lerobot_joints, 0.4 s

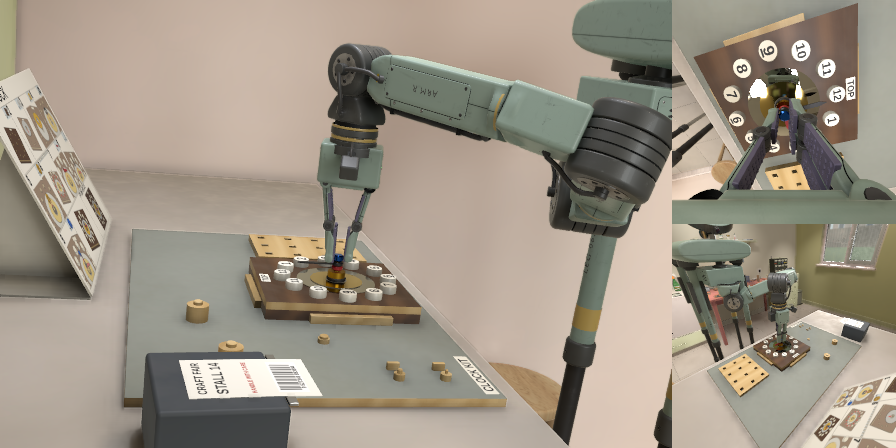R joints -67 106 74 121 68 94 -131, 610 20 84, 1 0 -100, 96 -27 1, 12. Torso joints 619. Base. Camera 890 1080 383, -24 -94 -24, -97 22 11
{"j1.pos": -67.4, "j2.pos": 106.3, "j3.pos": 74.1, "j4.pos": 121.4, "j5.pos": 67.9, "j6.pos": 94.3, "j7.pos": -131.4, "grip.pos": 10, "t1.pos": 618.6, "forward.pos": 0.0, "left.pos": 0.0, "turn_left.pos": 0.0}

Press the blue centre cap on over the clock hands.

{"j1.pos": -66.9, "j2.pos": 104.8, "j3.pos": 75.6, "j4.pos": 122.0, "j5.pos": 69.7, "j6.pos": 93.9, "j7.pos": -131.8, "grip.pos": 0, "t1.pos": 617.1, "forward.pos": -0.1, "left.pos": 0.0, "turn_left.pos": 0.0}
